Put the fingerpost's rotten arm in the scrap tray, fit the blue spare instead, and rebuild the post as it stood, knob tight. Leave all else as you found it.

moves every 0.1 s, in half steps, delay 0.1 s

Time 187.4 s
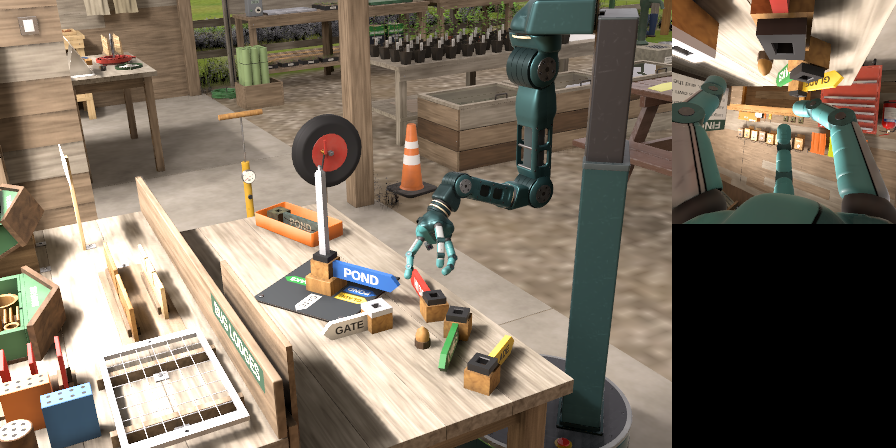C522 R554687639499559420593472478065t500420653i518511653m481511653e628664710

R512536538547444533500
R504532528536458527500
R500530517523472517500
R501518508512486508500
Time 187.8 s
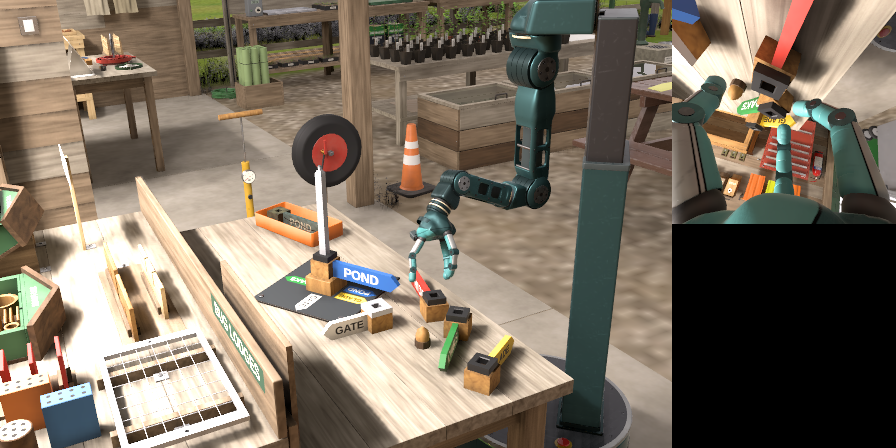C522 R557694646509582443600495509065t500420653i518511653m481511653e626664709

hold
R500500500
hold
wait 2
R500518496
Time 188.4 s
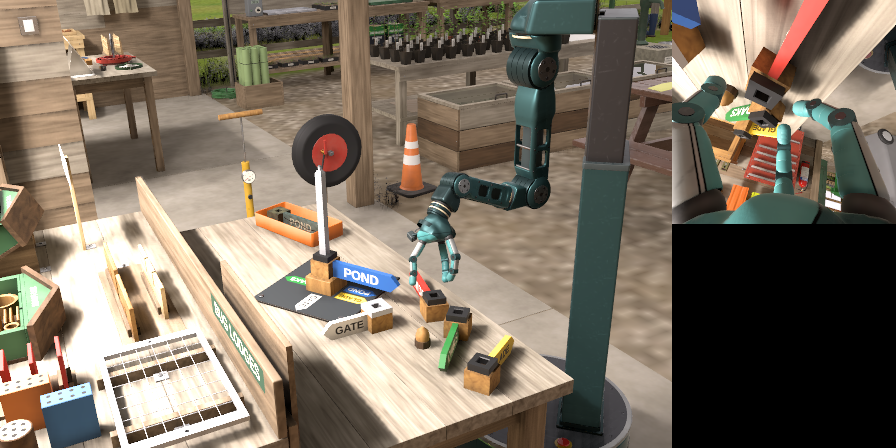C522 R557697648509587451598500518065t500420653i518511653m481511653e626664709

R501536491
R501546487
R501546487500502500500
R501544487
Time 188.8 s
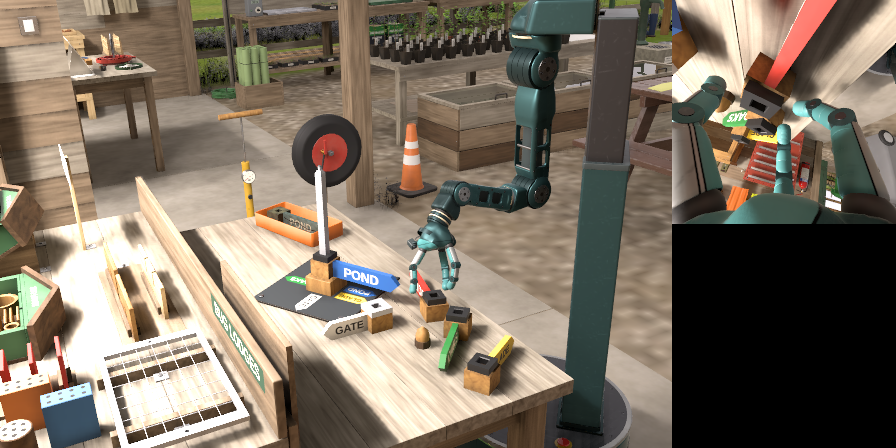C522 R557704646509587451598500518065t500420652i518511653m481511653e627664709

R501540487500502500500
R498532488
R494524489
R495512493
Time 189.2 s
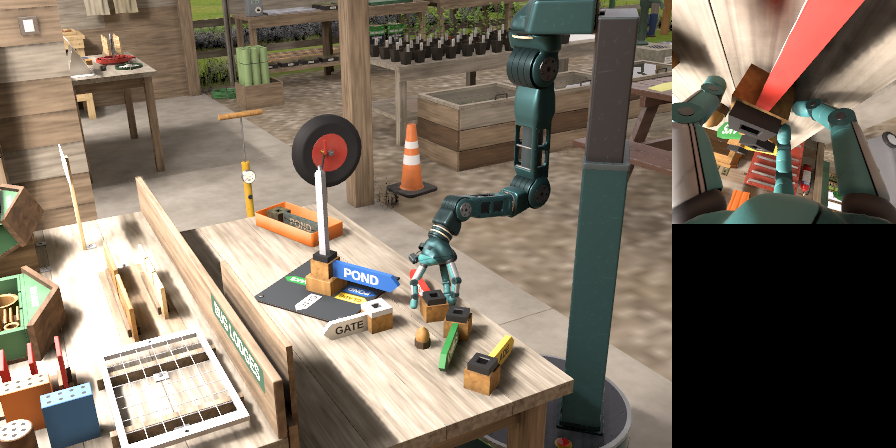C522 R557713643509586450599500516065t500420653i518511653m481511653e626664709

hold
hold
Rt500511501i494496500m507496500
Rt500531504
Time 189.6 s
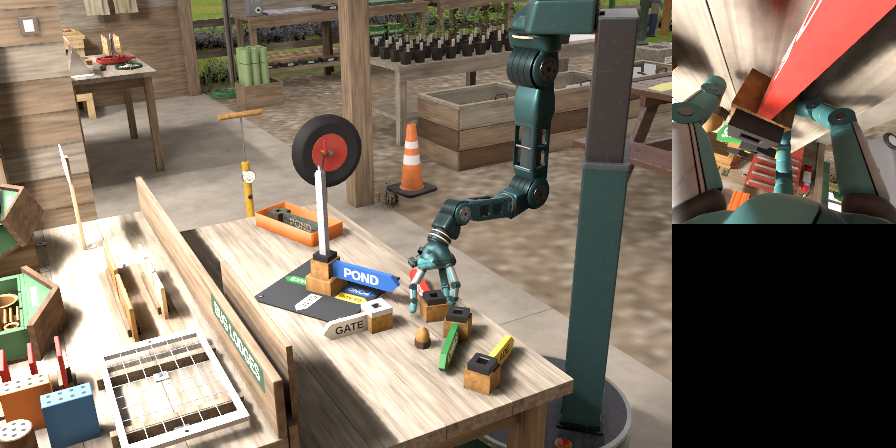C522 R557714642508586450599500516065t500421653i518511653m481511653e625664709

Rt500534503
Rt500530499i494497499m504498499
Rt500534497i491495498m506496498
Rt500534497i489493496m509495496
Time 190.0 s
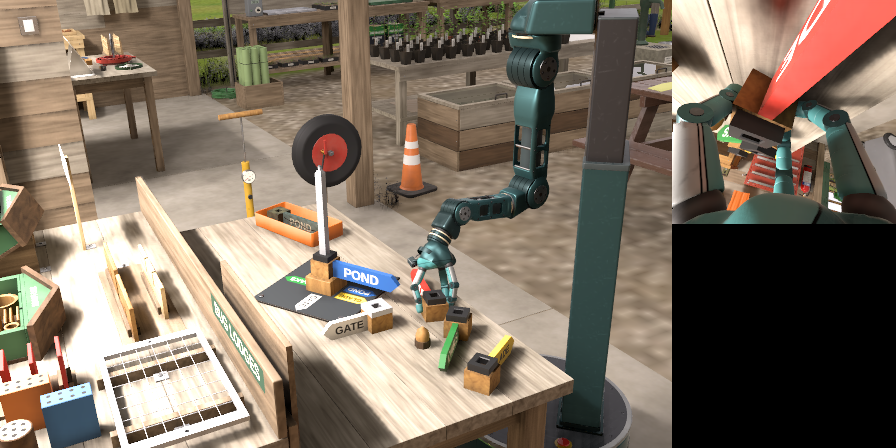C522 R557714642508586450599500516047t500440655i515509654m484509654e625664709

Rt500534496i486492493m512493494
Ri485491492m515491492
Rm517490491
Ri485492492m518490490
R500502500
hold
R500498500
R500484500
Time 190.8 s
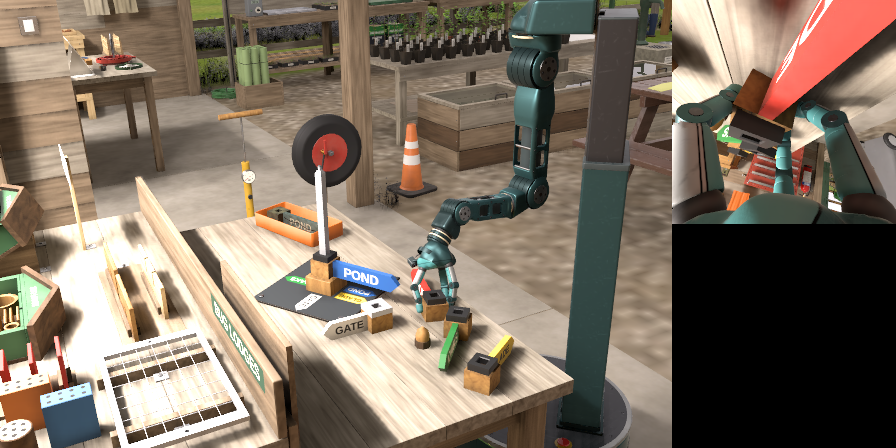C522 R557714642508586450599500516046t500440655i514508654m485508654e625664709

R496462500
R482434503501498502500
R469416508500494500500
R454400513500494500500
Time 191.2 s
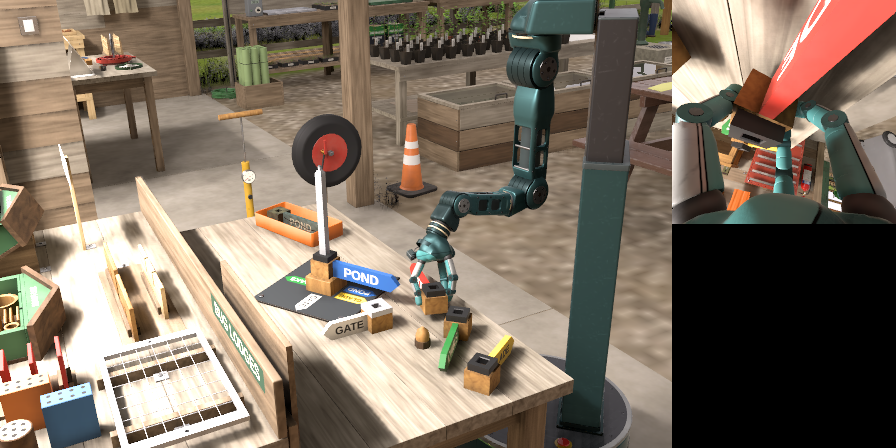C522 R555706643508587451599500517046t500440655i515508654m485508654e624664708

R444392517500496500500
R439390521500496500500
R438392523500498500500
R435392525500502500500
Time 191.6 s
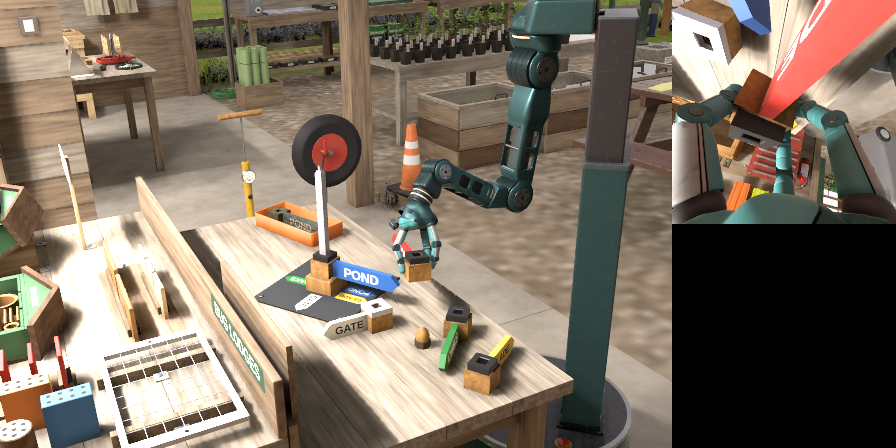C522 R544684646510586451598500520046t500440655i515508654m485508654e610663702

R433394527500504500500
R432396530500508500500
R433398532500512500500
R432402534502516499500
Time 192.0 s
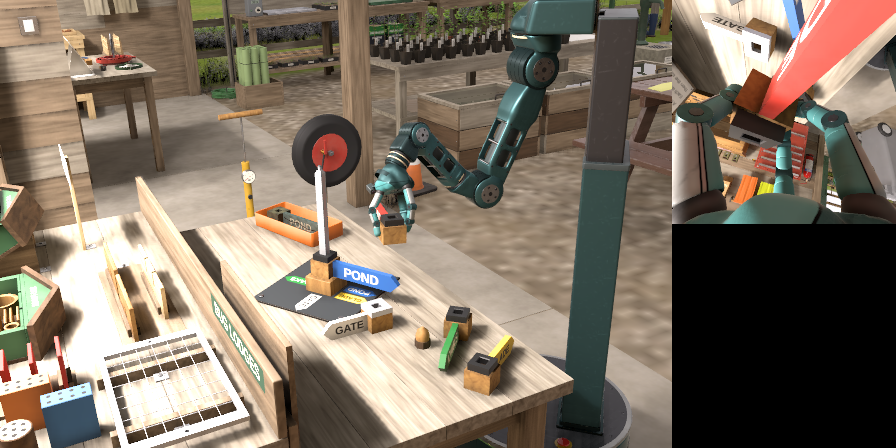C522 R531664651509586450598500518046t500440655i515508654m485508654e588656697

R431402537503518501500
R430404542501522502500
R429406544500528500500
R429410549500534500500
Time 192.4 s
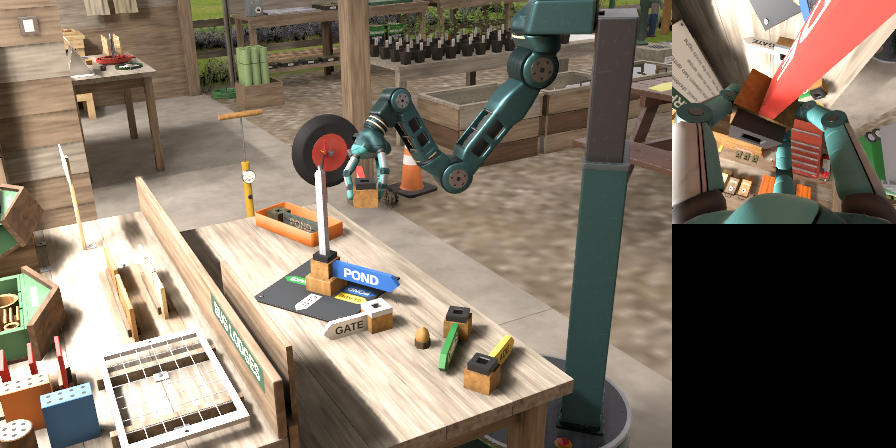C522 R514640660502586450600500503046t500440655i515508654m485508654e568644697

R429414550501538502500
R434428551501542502500
R441444548501544502500
R451466544503542501500
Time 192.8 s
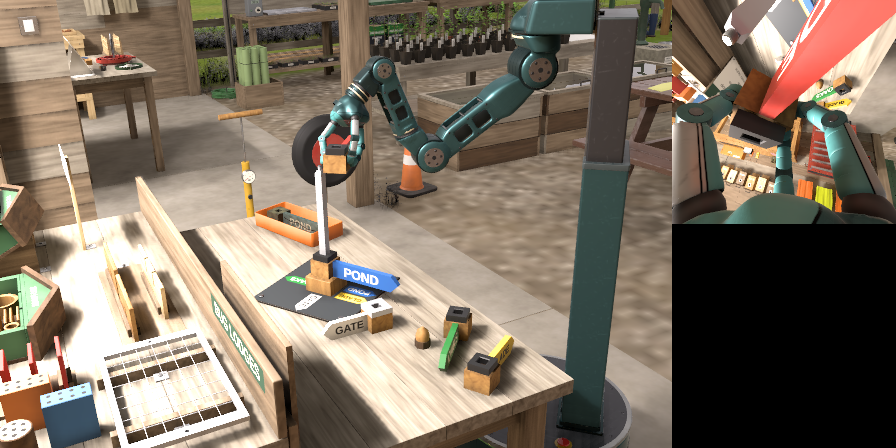C522 R498622671488586451597499475046t500440655i515508654m485508654e554629699

R459484539502540499500
R472508528500530500500
R485522516501518502500
R496518506
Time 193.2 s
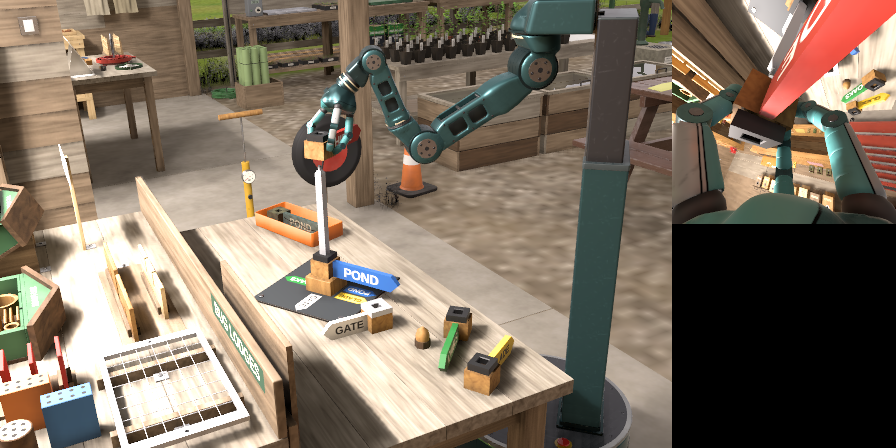C522 R489618680475586456586499449046t500440655i515508654m485508654e551625699

hold
hold
hold
hold
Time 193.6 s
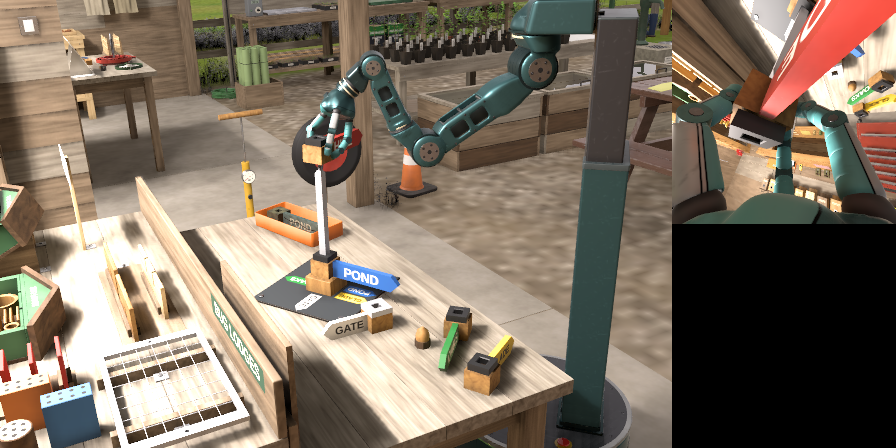C522 R488620680473586457584500446046t500440655i515508654m485508654e552627699

hold
R498508501501500497500
R498516501502498493500
R498522501
R501526502
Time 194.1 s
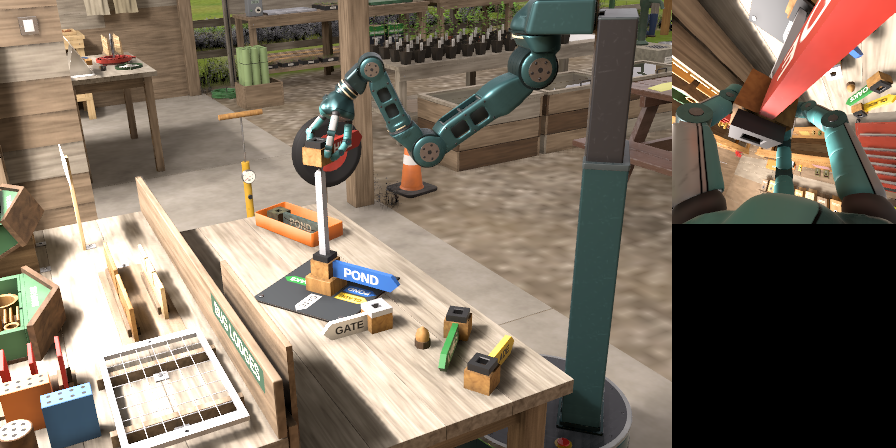C522 R488622680476587458585498447046t500440655i515508654m485508654e553627699

R503530501
R502530499
R500528500
R500534500
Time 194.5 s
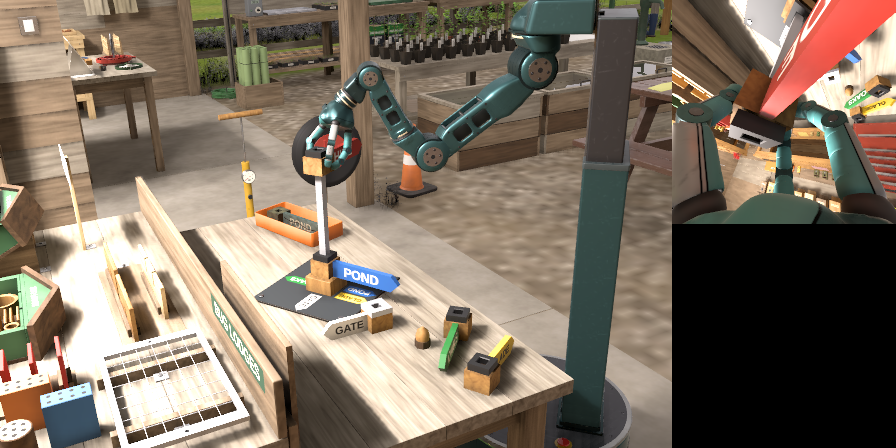C522 R488629680476587457585497447046t500440655i515508654m485509654e555631700

R498552501
R498562501
R500574500
R500584500
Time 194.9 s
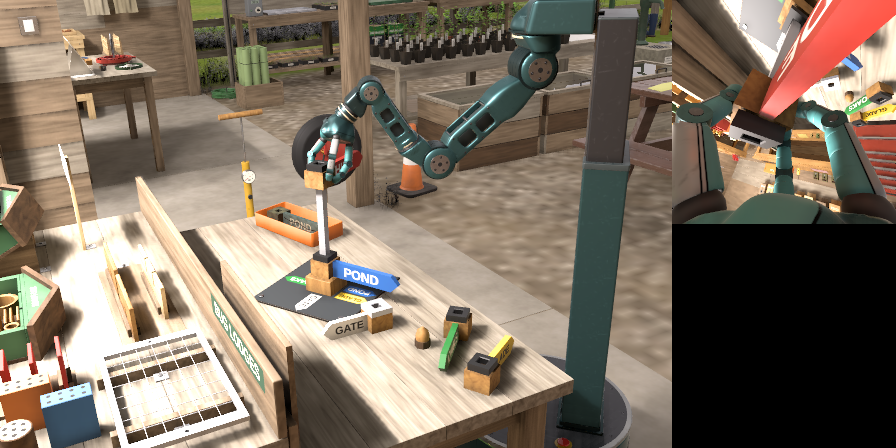C522 R488637680476587458585497447046t500440655i515508654m485508654e561637700

R498588501i497498497m503498498
R498586501i495497496m506497497
R500584500i493496495m508495495
R500586500i490494493m512493493
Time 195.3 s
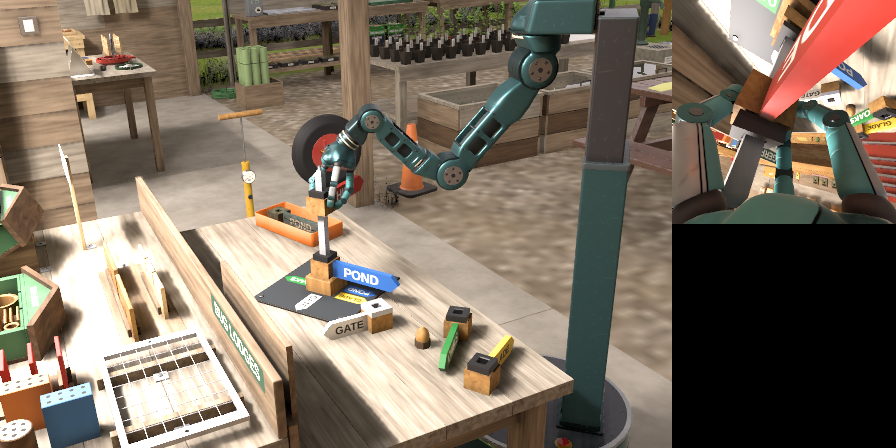C522 R488658680476587458585497447047t500441655i516509654m484509654e570646701

R500586500i487493492m514492492
R501582502i485491491m517490491
R501568502
R501552502
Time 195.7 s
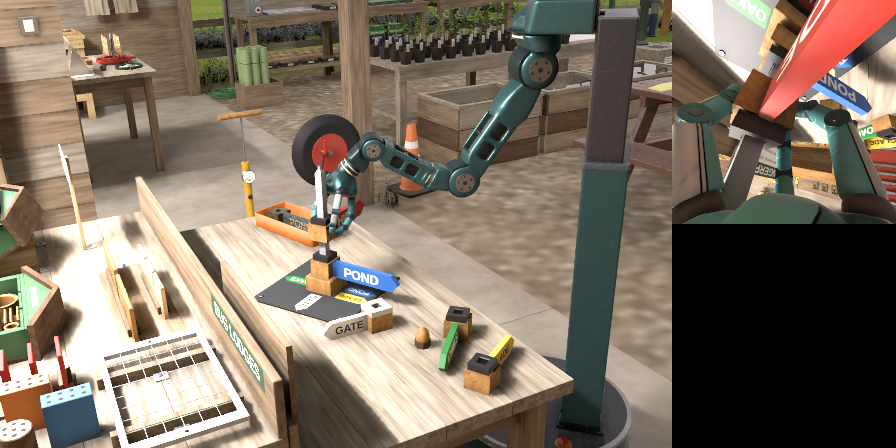C522 R488677680476587457585497447046t500440655i515509653m485509653e577651702

R498536501
R500524500
hold
R498502501
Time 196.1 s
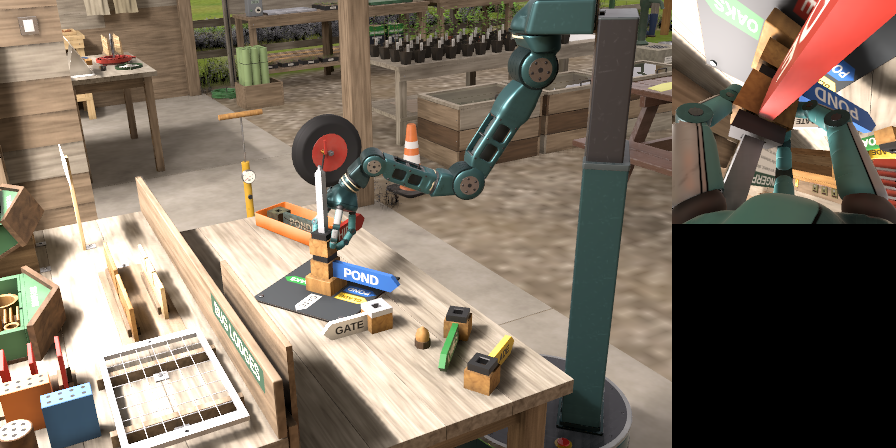C522 R488686680476587458585497447046t500440655i515509653m485509653e580653702

hold
hold
Rt500507500i504503500m496503500
Rt500481497i507504500m493504500
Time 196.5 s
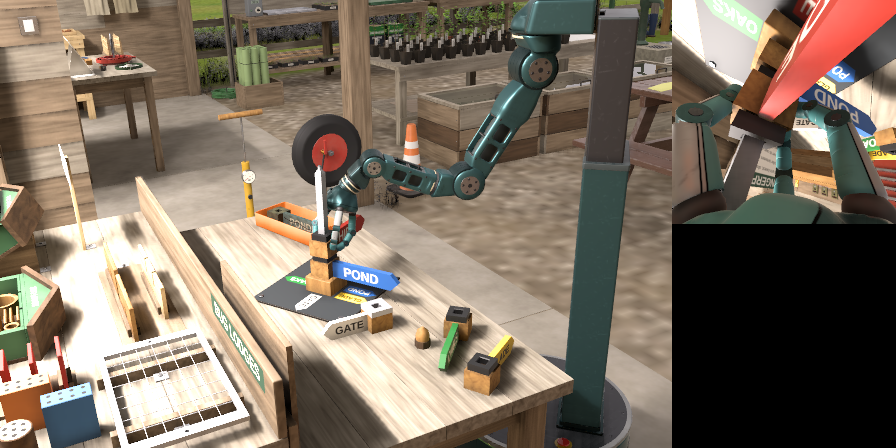C522 R488686680476587458585497447046t500440655i515509653m485509653e580653702

Rt500474494i510506500m490506500
Rt500471492i509505500m491505500
Rt500486497i503502500m497502500
Rt500497501i497498500m503498500
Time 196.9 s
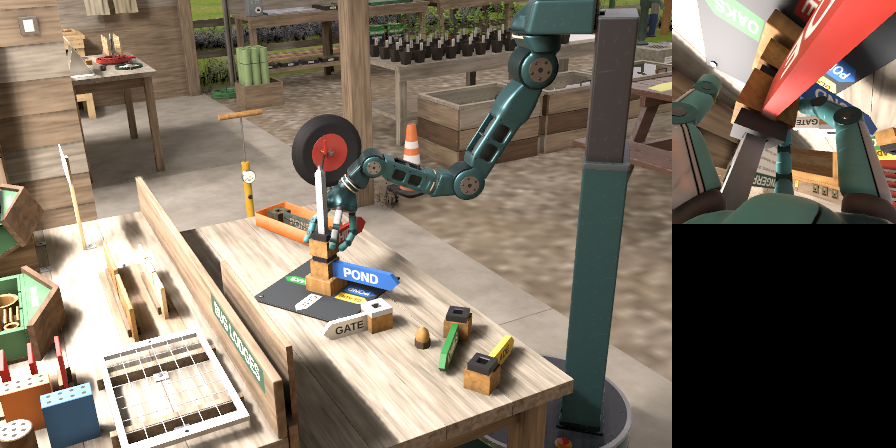C522 R488686681476587458585498447079t500413649i525514653m476514653e580652702

Rt500505504i494497500m506497500
Rt500507503i495497500
Rt500506502
Ri498499500m502499499
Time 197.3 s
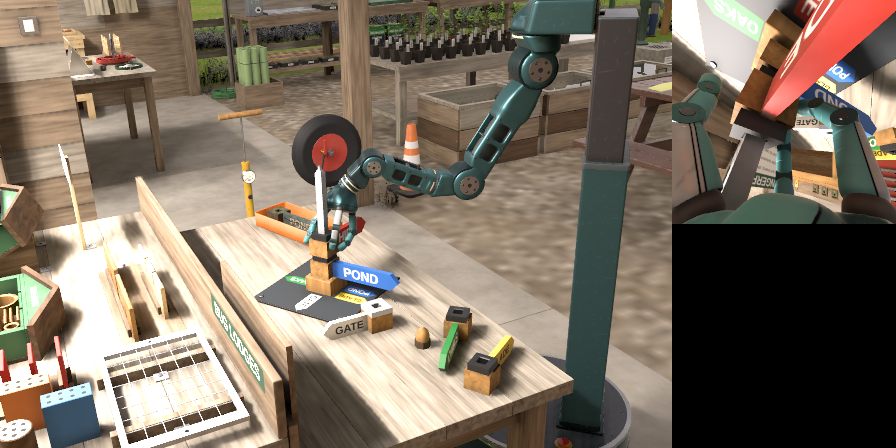C522 R488686680476587458585497447071t500416652i521512653m480512653e580652702

Rt500502500i497498499m503498498
Ri496498499m504498498
R501498502i496497498m504498498
R508490503
R511480507m502499499
R513470512i500500499m500500501
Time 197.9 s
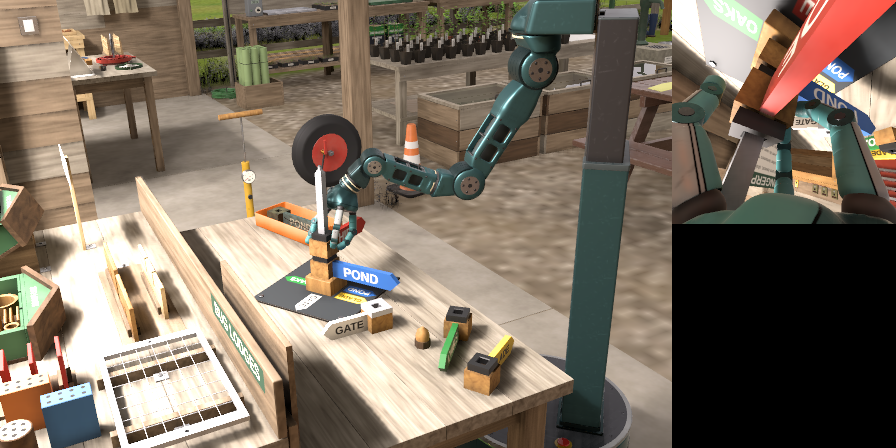C522 R488685680476587458585497447064t500420652i517510652m483510652e580653703

R513460518499500498500i502501501m498501501
R515452522t500501500i503502501m498501501
R522448524497504497500
R548450520484516491500
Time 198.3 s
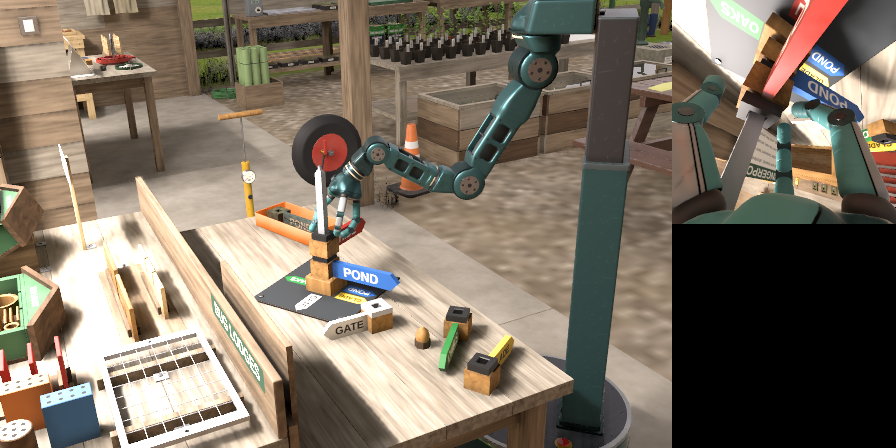C522 R491677684476587458585497447063t500420652i517510652m483510652e580653704

R575454512468528484500m499501500
R589472487453540477500
R589494464444550472500
R577506449440554467500
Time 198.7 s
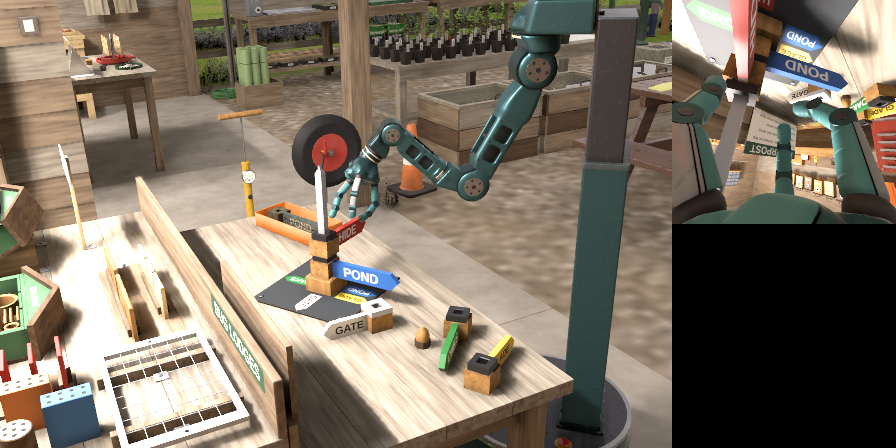C522 R506667686475579444571476434065t500421652i519511652m482511652e586656707

R564510444440556465500
R553514443441556463500
R547516444442554460500
R541516446445554457500
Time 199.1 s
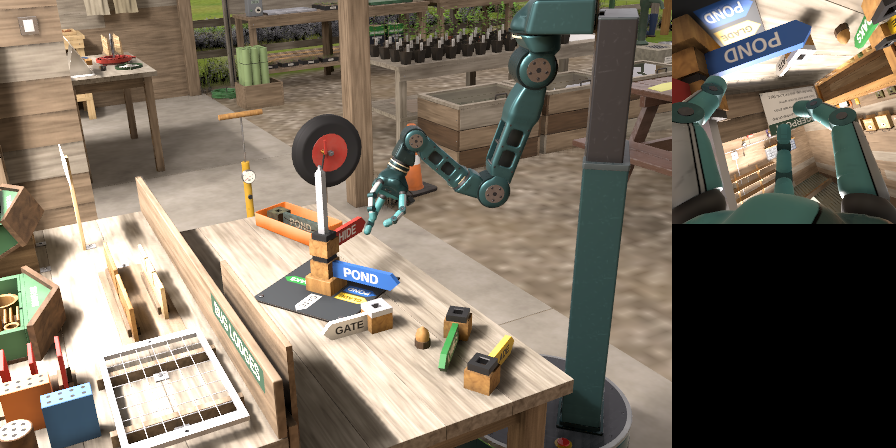C522 R520668674464557426530432433065t500421652i519511652m481511652e600661706

R538520447448552453500
R537526450452552448500
R537532450455550442500
R538536449459548438500
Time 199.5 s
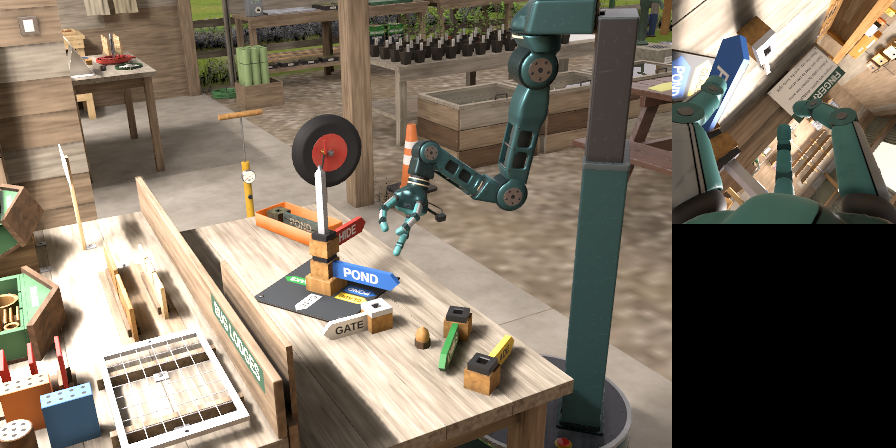C522 R529672662450543424479410463065t500421652i519511652m481511652e611663706

R542542448462544435500
R548546445467540431500
R551550444470538428500
R558552439475534422500
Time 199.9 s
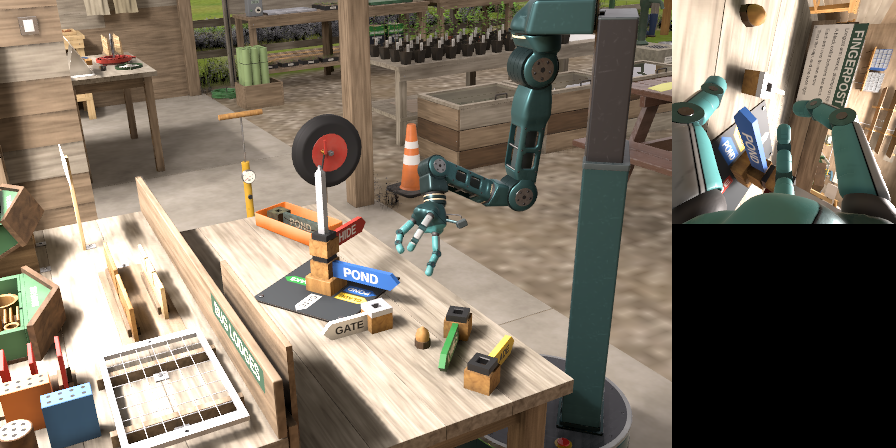C522 R537680652446546429437422498065t500421652i519511652m481511652e617664706

R563552435478528421500
R561548434483522427500
R553546437488516434500
R533540453491510454500
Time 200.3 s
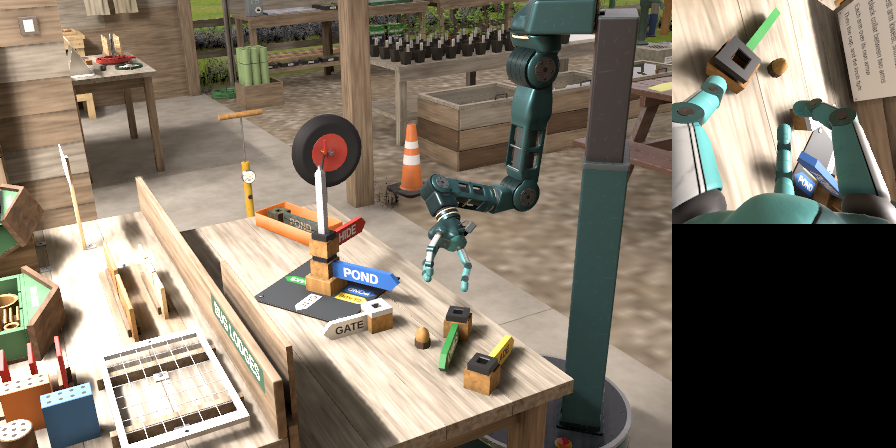C522 R552693636463563431407477529065t500421652i519511652m481511652e617664705

R516532470495504476500
R505518485
R500504496499500498500
hold
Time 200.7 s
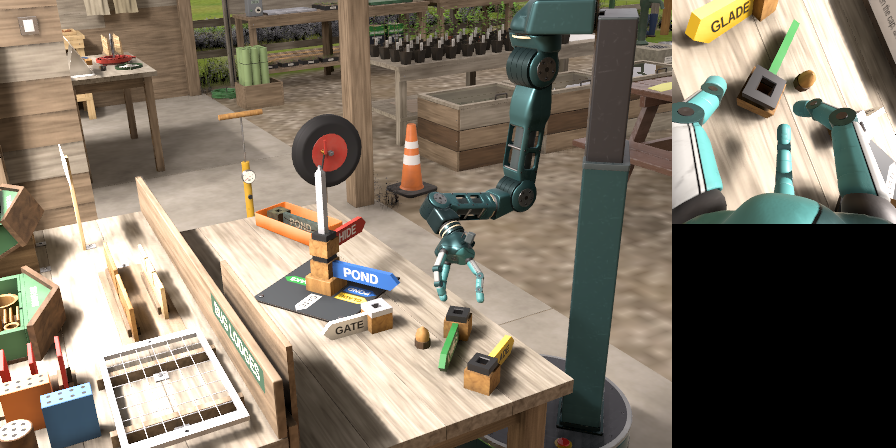C522 R557700629475567430406500534065t500421652i519511652m481511652e615664704

hold
R498516494
R495532487
R495540482
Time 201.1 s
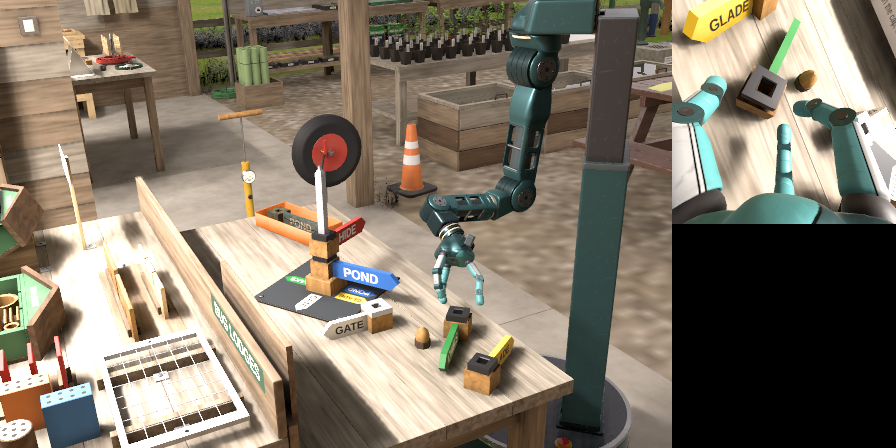C522 R557701628475567430406500534065t500421652i519511652m481511652e615664703

R495542482
R495540482
R495534482
R500526483
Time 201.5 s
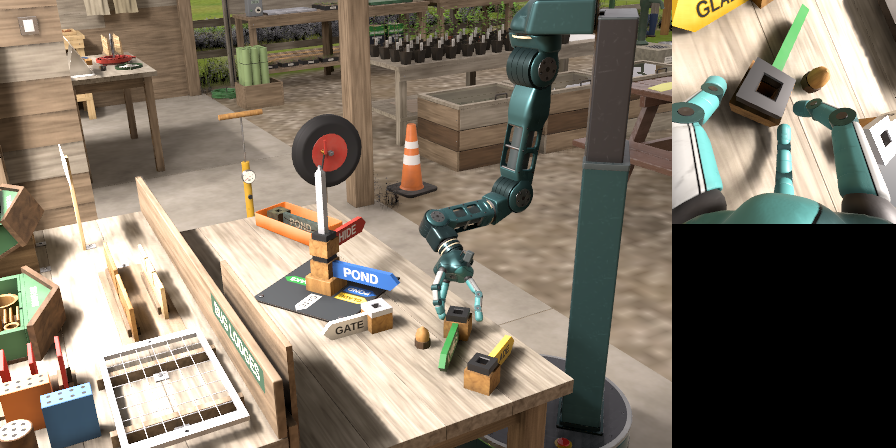C522 R556711624475567430406500534065t500421652i519511652m481511652e612663702

R503518486
R503510492
hold
R502502499m499500501
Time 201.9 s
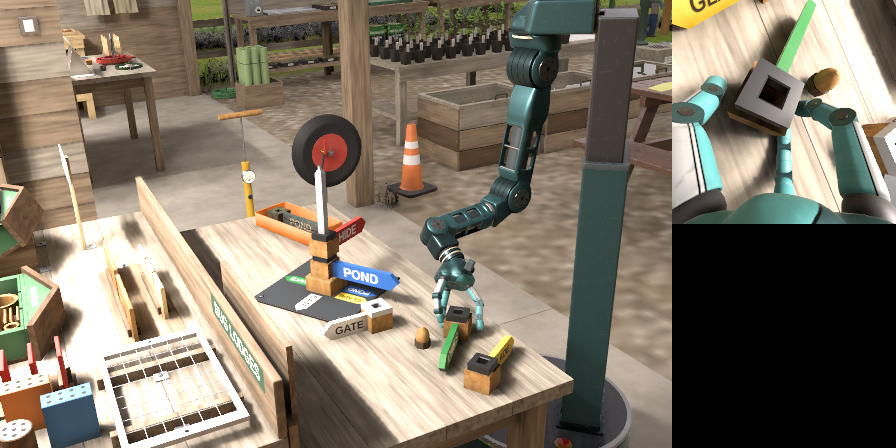C522 R556714622474567430406500534065t500421652i519511652m482511652e611663700

hold
Rt500511500i494496500
Rt500531503
Rt500534503m509495500
Rt500532499i493496500
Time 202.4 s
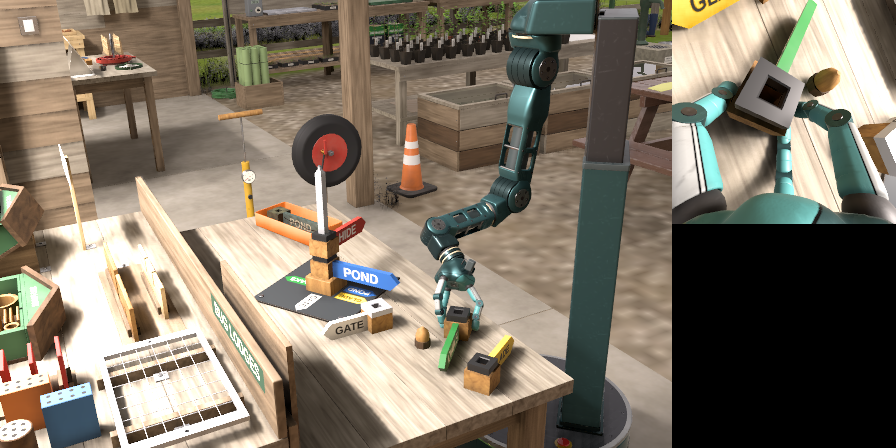C522 R556714621474567430406499534051t500438654i516509653m482510653e611663700

Rt500534496i489494498
Ri488493497
Ri487492495
Rm508495497
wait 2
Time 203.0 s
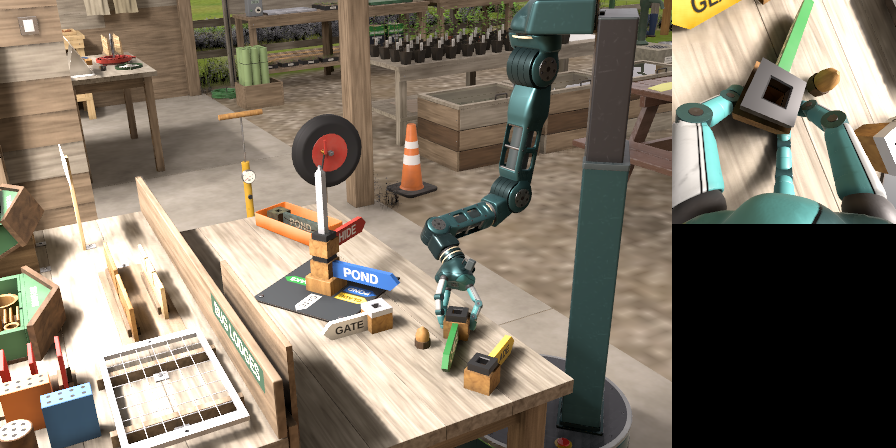C522 R557714622474567430406499534048t500441655i516509656m483510655e611663700

R498486501
R496466501499502498500
R487440505498508501500
R478420515498514501500
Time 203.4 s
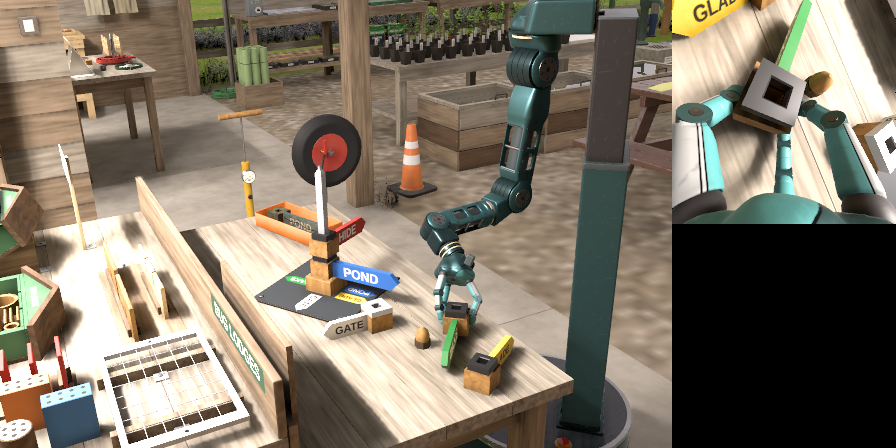C522 R556709622474567431406500535049t500441655i516509656m483510656e611663701

R466406528500520500500
R455400534500526500500
R450398538498532501500
R447400541498534501500
